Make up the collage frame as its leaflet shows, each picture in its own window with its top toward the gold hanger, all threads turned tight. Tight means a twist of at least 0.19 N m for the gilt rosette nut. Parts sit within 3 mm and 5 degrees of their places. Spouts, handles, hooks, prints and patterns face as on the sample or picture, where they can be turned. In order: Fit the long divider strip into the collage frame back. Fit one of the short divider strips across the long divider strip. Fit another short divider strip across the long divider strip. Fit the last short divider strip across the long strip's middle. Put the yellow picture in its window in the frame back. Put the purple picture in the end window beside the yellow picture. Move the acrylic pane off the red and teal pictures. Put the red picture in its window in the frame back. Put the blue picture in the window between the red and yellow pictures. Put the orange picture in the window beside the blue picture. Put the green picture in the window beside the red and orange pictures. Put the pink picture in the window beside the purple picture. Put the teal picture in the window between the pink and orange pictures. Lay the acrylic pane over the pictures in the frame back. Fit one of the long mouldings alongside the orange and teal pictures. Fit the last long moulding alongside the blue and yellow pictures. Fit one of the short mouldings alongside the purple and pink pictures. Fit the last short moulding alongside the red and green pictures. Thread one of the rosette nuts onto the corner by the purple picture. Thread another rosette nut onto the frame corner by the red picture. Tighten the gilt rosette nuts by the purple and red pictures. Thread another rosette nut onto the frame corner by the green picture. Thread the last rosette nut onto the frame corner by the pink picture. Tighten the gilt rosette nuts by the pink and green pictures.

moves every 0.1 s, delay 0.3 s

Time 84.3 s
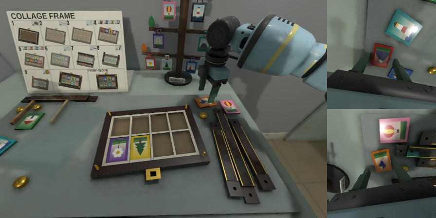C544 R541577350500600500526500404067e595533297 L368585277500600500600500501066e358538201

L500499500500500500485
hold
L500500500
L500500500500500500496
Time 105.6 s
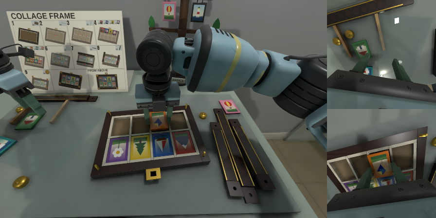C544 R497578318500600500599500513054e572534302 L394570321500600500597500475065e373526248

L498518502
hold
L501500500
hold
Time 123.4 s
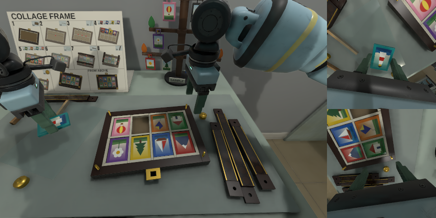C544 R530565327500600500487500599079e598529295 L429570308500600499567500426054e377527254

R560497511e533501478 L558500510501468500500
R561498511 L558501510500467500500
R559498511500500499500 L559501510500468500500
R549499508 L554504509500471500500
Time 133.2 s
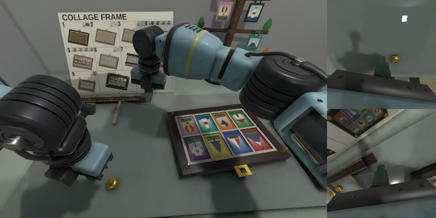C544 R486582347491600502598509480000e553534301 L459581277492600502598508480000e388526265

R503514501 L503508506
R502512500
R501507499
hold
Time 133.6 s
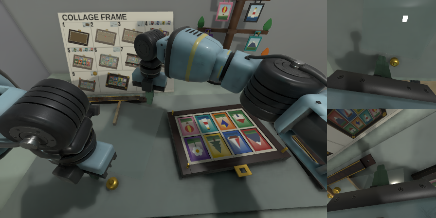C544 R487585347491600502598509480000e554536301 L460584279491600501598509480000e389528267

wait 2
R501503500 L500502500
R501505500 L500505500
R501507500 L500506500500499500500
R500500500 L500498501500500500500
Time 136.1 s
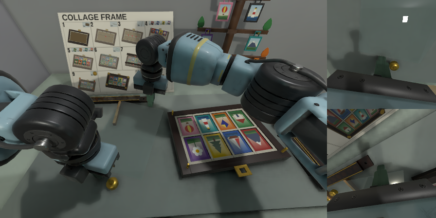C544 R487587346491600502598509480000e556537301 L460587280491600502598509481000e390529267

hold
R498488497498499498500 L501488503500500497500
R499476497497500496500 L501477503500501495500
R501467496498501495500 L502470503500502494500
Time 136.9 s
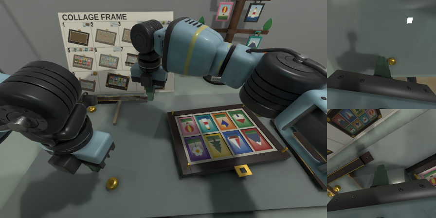C544 R491574345499600500597501475000e553531301 L461575281499600501597502477000e388526265

R545497486499515501500 L518498512501515499500
R544499485499515501500 L519499512501515499500
R543500484499515501500 L520499513501516499500
R543499484499515501500e546498489 L521499514501516499500
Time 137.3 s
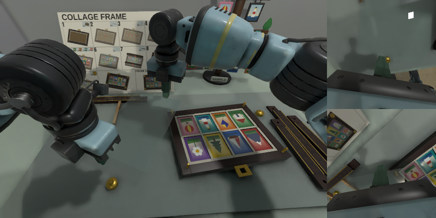C544 R508572341500600500591500458000e573529301 L467573285499600501591501459000e392525268

R542499483498516501500 L522499515501516499500
R541499482498516501500 L523499516501516499500
R540500482499515500500 L524499516501516499500
R539499481499515501500 L526499517501516498500
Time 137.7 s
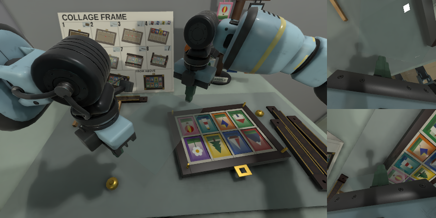C544 R530573335500600500576500435000e594529297 L476574291499600501577501437000e400526274

R538498480499515501500 L527499517501516498500
R537499480499515501500e535500477 L528499518501516498500
R536499480499515501500e534500475 L529499519501516498500
R535499480499515502500e531500474 L530499518501516498500
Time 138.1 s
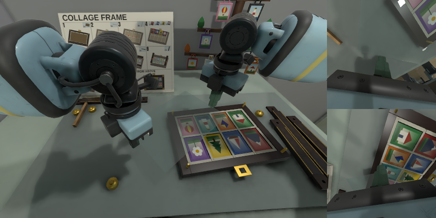C544 R546573329500600500562500421000e611531289 L484574296500600500563500422000e410527279

R533499480499516502500 L532498518501516498500
R532499480500516501500 L533498518501516498500
R531500480500515501500 L534500518501516498500
R529500480499514502500 L535501518501516498500
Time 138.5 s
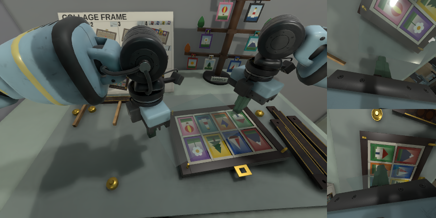C544 R563573321500600500542500409000e625531277 L495574304500600500543500410000e422527283

R526503482499513502500 L533504515501514498500
R515512488500509501500 L524512509501510498500
R504518495500504501500 L514518504
R497514499 L507513501500502497500
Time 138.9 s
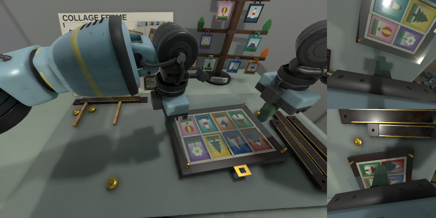C544 R578574313500600500519500402000e635533265 L508576312499600500521500402000e436528285

hold
hold
hold
hold
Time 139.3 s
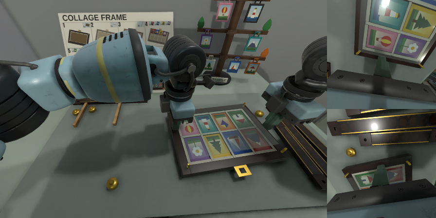C544 R580579312500600500517500402000e637535263 L509580313500600500519500402000e438531286

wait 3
R496502497 L506502496501501499500
R497505494501500502500 L507504494
R497506495 L507505495
R497505499 L506504497
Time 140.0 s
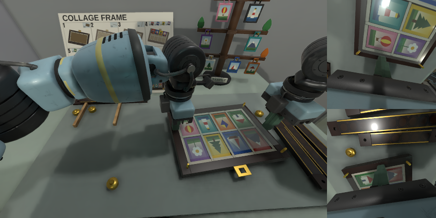C544 R580580311501600500517500402000e638535262 L509581312499600501519501402000e438531286

R497503501 L504502498
R499501501500500500500 L502500498500500499500
R500500501 L500499498
R501500501 L499499499500500500500
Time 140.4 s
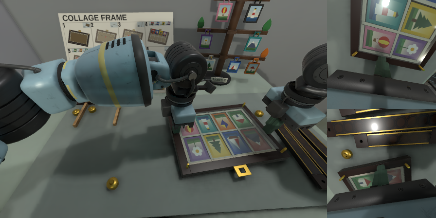C544 R580582310500600500517500401000e639536261 L510583312499600501519501402000e438532286

R502499500 L498499500
L499499500
R497497500 L503497500
R491496499 L508496501
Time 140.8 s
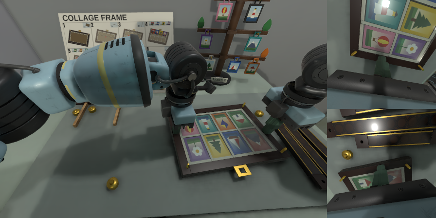C544 R581582311500600500517500401000e639536261 L509582311499600501519501402000e437532286

R486498498 L514498502
R485502498 L515502503
R490504499 L510504502
R496505499 L503505500
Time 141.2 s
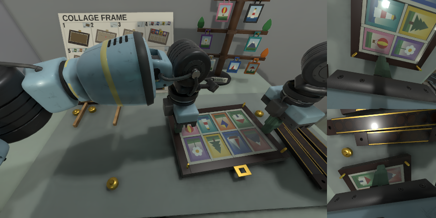C544 R578581310500600501517500401000e637536263 L513581312499600501519501402000e441531286

R499503499
R499502498 L499502498
R501502498 L500502498
R502502499 L502502499
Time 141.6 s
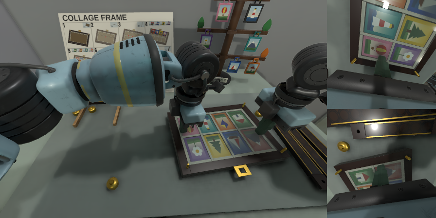C544 R575582310500600501517501401000e636536264 L515583312500600501519501402000e443532286

R503502501 L502502501
R502502503 L501502503
R499502502 L499502503
R498503501 L498502501
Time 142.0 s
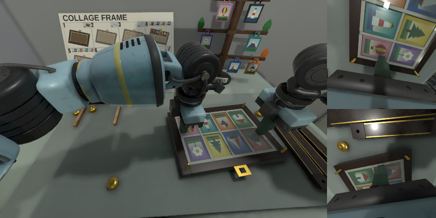C544 R575582310500600501517500401000e637536264 L516583312499600501519501402000e444532286

R499502500
R501501499 L500501499
hold
hold
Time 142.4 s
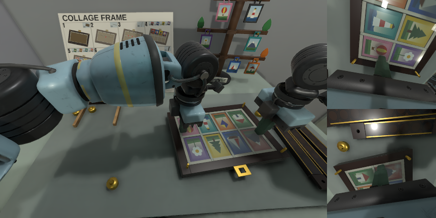C544 R575582310500600501517500401000e636536265 L515583313500600501519501402000e443532286

hold
L500501499
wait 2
R501487499e500493500 L500485499
R502474501500498500540e499488501 L498471500500500500540e499482498
R509472508500488500540 L484470508500501498540e485482498
R518480515500476499536 L467480517500502496540
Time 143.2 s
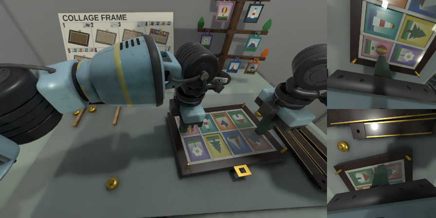C544 R575580309500600500517500401000e636535264 L515580312499600501519501402000e443531285

R526490522500467499500 L454491525500502495528
R531496525499462499500 L449496527500502494500
R534500526499458499500 L446499528500502494500
R532500526500458499500 L446500528500502494500
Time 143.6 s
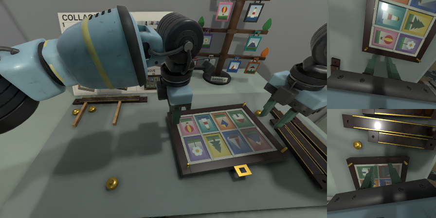C544 R582571315500600501547501412044e637533264 L503571318504600502517501401043e432526285

R532501526500458499500e498498503 L445500529500502494500
R532501526500458499500e496497506 L446500529500503494500
R530504525500461499500e496500506 L446500529501503495500
R526510521499466499500e496502506 L446501528501502495500
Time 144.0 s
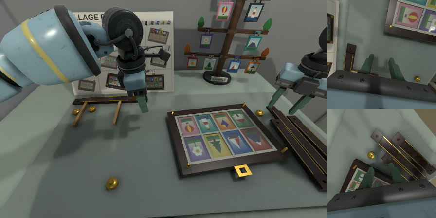C544 R596571327500600500590500456044e636534264 L479571330514599502514500401043e414530281

R516520513500479499500 L445500529501502494500
R506526504501492499500 L446500528501502494500
R501518500 L449502527501502495500
R500506500500500500500 L455507524501502495500
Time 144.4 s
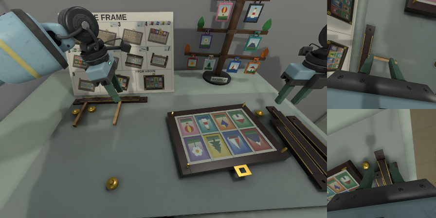C544 R606575336500600500600500501044e635534266 L454571343523597502510500400043e404533277

L472518515
L489527506
L499520501
hold
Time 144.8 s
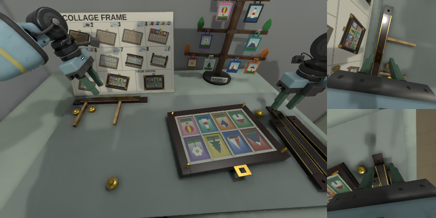C544 R607580336500600500600500503044e635536266 L436575352530595502507500400043e403535277

hold
hold
hold
hold
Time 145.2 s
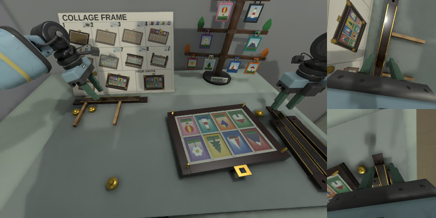C544 R607580336500600500600500502044e635536266 L435580352529596502507500400043e403538276

hold
R497508496
R495516493500501500500
R497516495
R499512498
R500509500
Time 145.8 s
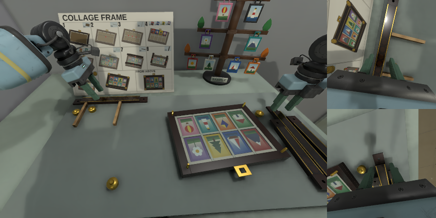C544 R605584334500600500600500502044e636537265 L435580352529596502507500400043e403538276

R500507500
R500504500
hold
hold
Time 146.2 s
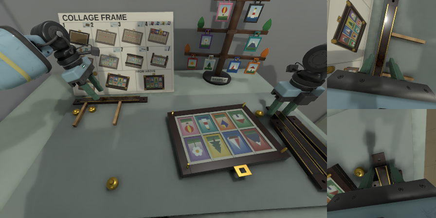C544 R605588334500600500600500501044e636538264 L435580352529596502507500400043e403538276

R500502500500500500480
hold
hold
hold
hold
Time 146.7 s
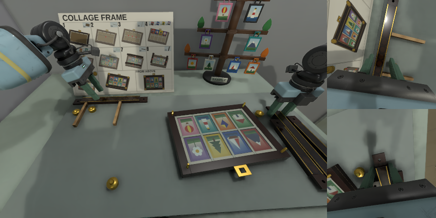C544 R605588335500600500600500502031e637538264 L435580352529596502507500400043e403538276

hold
R502487500500500499490
R501471500500501499500
R495459501500505500500
R489459501500511500500e494485508
R479471503500523500500
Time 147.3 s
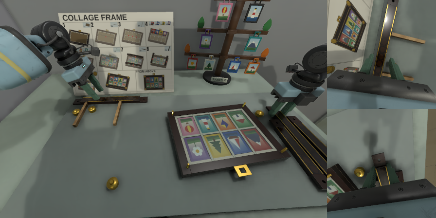C544 R605584334500600501600500501030e636537264 L435580352529596502507500400043e403538276

R470485504500533501500
R463496505500540501500
R462499505500542501500e486496517
R461500505500544501500e484493518
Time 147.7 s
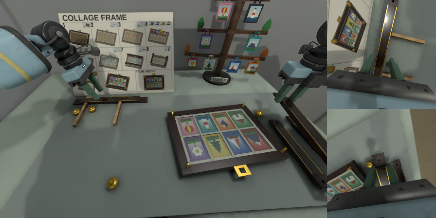C544 R599570335500600501597500476030e632533270 L435580352529596502507500400043e403538277

R461500505500544501500
R460500505500544501500
R463503504500541501500
R475511503500528501500
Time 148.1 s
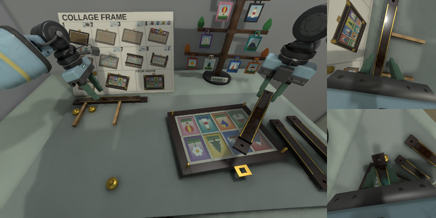C544 R582569337500600500564500423030e625530277 L435579352529596502507500400043e403538276

R487519501500515500500
R496514500
R499505500
R500500500501500501500
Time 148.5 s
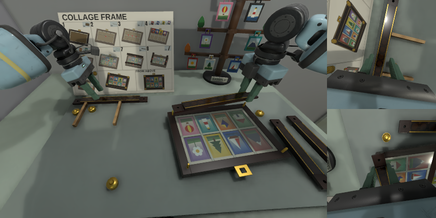C544 R570572338500600500520500402030e620532282 L435579352529596502507500400043e403538276

hold
hold
hold
hold
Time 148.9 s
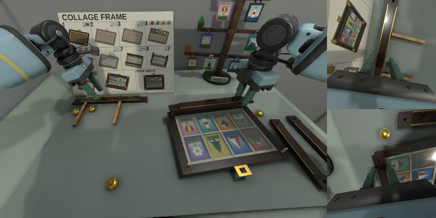C544 R569575338500600501517501401030e620532282 L435579352529596502507500400043e403538276

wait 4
R500501500
R499503499
R498504499
R499504499
R499505500
R500505501
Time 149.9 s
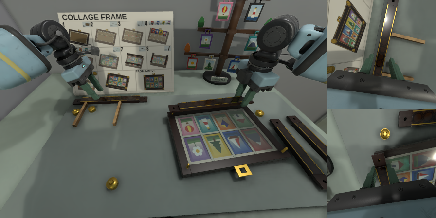C544 R569575338500600501517501401030e620533282 L435579352529596502507500400043e403538276

R500505501
R500505500
R500505500
R500505500
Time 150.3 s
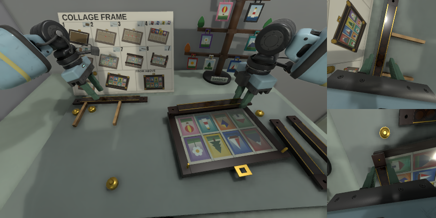C544 R568577338500600500517500401030e620534282 L435579352529596502507500400043e403538276

R500505500e500498500
R500505500
R500504500
R500504500
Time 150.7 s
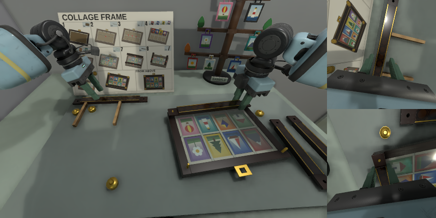C544 R568580338500600500517500401030e620534282 L435579352529596502507500400043e403538276

R500503500
hold
hold
R500500500
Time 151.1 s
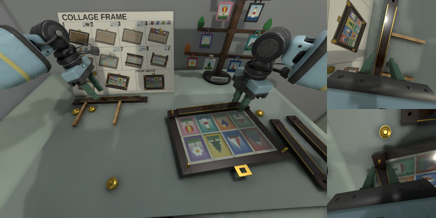C544 R568581338500600501517501401030e621534282 L435579352529596502507500400043e403538276

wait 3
R500500500500500500510 L500510500500500500497
R500499500 L500520501500500500497
R500491500 L500520501
R500483500 L500513500
R500487500 L500508499
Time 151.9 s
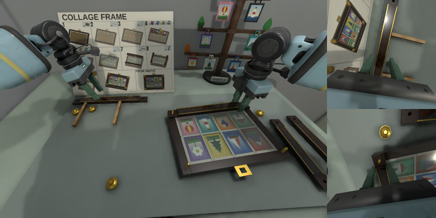C544 R568581338500600500517500401040e621534282 L435583352529596502507500400040e402540276

R500495500 L499507500
hold
hold
hold
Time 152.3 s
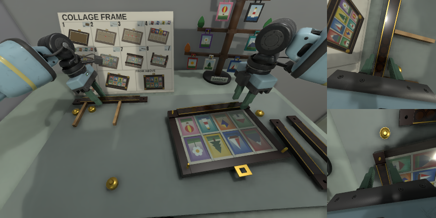C544 R568576338500600501517501401040e620533282 L435587352529596502507500400040e402542276

L500503500500500500487
hold
hold
hold
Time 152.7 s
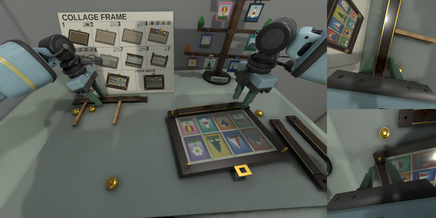C544 R568576338500600501517501401040e620533282 L435588352529596502507500400037e402542276

hold
L500503501500500500495
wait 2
R502487501 L500488501
R509475502 L501473500
R530477502 L506459497
R552487503 L512457492
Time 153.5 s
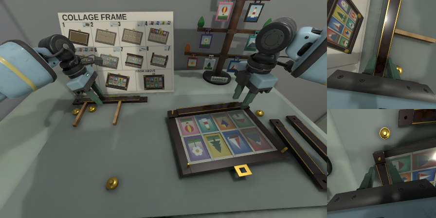C544 R569576338500600500517500401040e620532282 L435587352529596502507500400030e402541276

R565492504e522497478 L526467484
R565493504499500499500 L538484475500499500500
R564493504 L545495470
R562494504 L549498468499498499500
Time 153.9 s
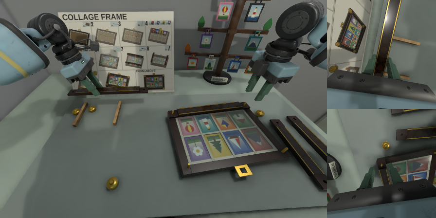C544 R588567340499600501517501401040e627530276 L441570348529596503507501400030e402534276

R554496502 L552500466
R541497502 L552501466499499500500
R522498501 L551501467500499500500e512497506
L551500467500498499500e513495506
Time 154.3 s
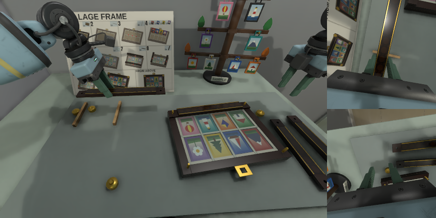C544 R614564342499600500517500401040e632530270 L462568335529596503510500400030e400535275

R500500500 L551499466
L550501467499499500500
L551500467499499500500
L552500467500498500500
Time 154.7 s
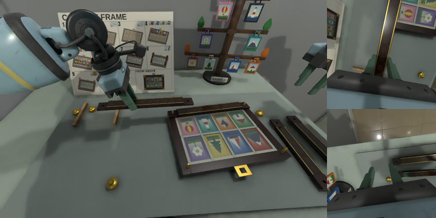C544 R619564342500600500517500401040e632530269 L482569323529596504512501401030e406534278

R500500500 L551500467
L551500467500499500500
L551500467500499500500
L551500467500498500500
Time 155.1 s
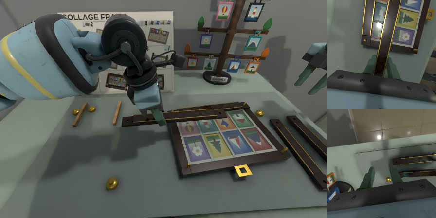C544 R619564342500600500517500401040e632530269 L505569309529596505514500401030e420532283

L550501467
L547503470500499499500
L532511480500499499500
L516518490
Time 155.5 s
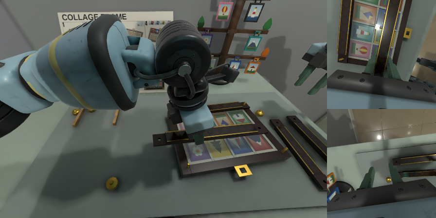C544 R619564342500600500517500401040e632530269 L530569293528596505516500401030e439529285

L504514497
hold
hold
hold
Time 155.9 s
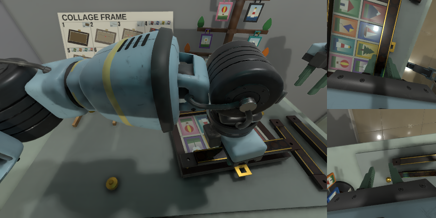C544 R619564342500600500517500401040e632530269 L539574287529596505517500401030e447531285

hold
hold
L500500500
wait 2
L501501501
L501503501
L501504501500499500500
L501505501
L500505500
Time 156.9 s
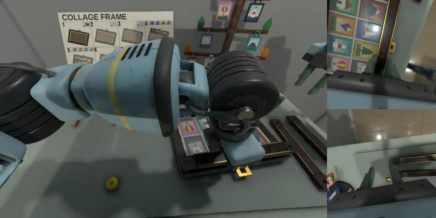C544 R619564342500600500517500401040e632530269 L539575288529596505517500401030e447532286

L500504499
L500504499
L500505499
L500505499
